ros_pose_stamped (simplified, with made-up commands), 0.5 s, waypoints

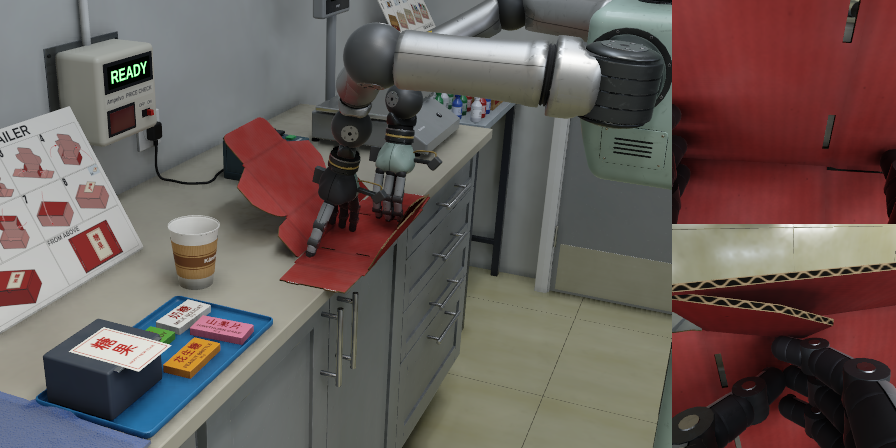R 527 -90 933, 0 21 -98, -5 98 21, 0, tips 0 -8 144, 23 2 145, 0 6 148, -23 2 146. L 603 49 920, 20 -2 -98, -2 100 -3, 126, tips 0 76 145, 23 -74 146, 0 -73 147, -23 -73 147. Base. Camera -88 1514 1598, 39 -84 -37, -90 -43 2
right_pose: {position: {x: 0.5268, y: -0.0900, z: 0.9331}, orientation: {x: -0.027, y: 0.994, z: 0.108, w: 0.002}}
right_gripper: {position: 0.0000}
right_thumb: {thumb_x: 0.0000, thumb_y: -0.0080, thumb_z: 0.1438}
right_index: {index_x: 0.0230, index_y: 0.0016, index_z: 0.1454}
right_middle: {middle_x: 0.0000, middle_y: 0.0064, middle_z: 0.1478}
right_ring: {ring_x: -0.0230, ring_y: 0.0021, ring_z: 0.1457}
left_pose: {position: {x: 0.6027, y: 0.0487, z: 0.9197}, orientation: {x: -0.011, y: 0.995, z: -0.013, w: 0.101}}
left_gripper: {position: 0.1261}
left_thumb: {thumb_x: 0.0000, thumb_y: 0.0756, thumb_z: 0.1449}
left_index: {index_x: 0.0230, index_y: -0.0744, index_z: 0.1459}
left_middle: {middle_x: 0.0000, middle_y: -0.0732, middle_z: 0.1467}
left_ring: {ring_x: -0.0230, ring_y: -0.0731, ring_z: 0.1467}
base: {forward: 0.0000, left: 0.0000, turn_left: 0.000}

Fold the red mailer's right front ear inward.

right_pose: {position: {x: 0.5586, y: -0.0976, z: 0.9841}, orientation: {x: -0.028, y: 0.997, z: 0.078, w: 0.007}}
right_gripper: {position: 0.0279}
right_thumb: {thumb_x: 0.0000, thumb_y: -0.0229, thumb_z: 0.1445}
right_index: {index_x: 0.0230, index_y: 0.0216, index_z: 0.1463}
right_middle: {middle_x: 0.0000, middle_y: 0.0213, middle_z: 0.1465}
right_ring: {ring_x: -0.0230, ring_y: 0.0215, ring_z: 0.1466}
left_pose: {position: {x: 0.5987, y: 0.0518, z: 0.9200}, orientation: {x: -0.009, y: 0.994, z: 0.008, w: 0.104}}
left_gripper: {position: 0.1142}
left_thumb: {thumb_x: 0.0000, thumb_y: 0.0675, thumb_z: 0.1450}
left_index: {index_x: 0.0230, index_y: -0.0654, index_z: 0.1468}
left_middle: {middle_x: 0.0000, middle_y: -0.0637, middle_z: 0.1468}
left_ring: {ring_x: -0.0230, ring_y: -0.0637, ring_z: 0.1464}
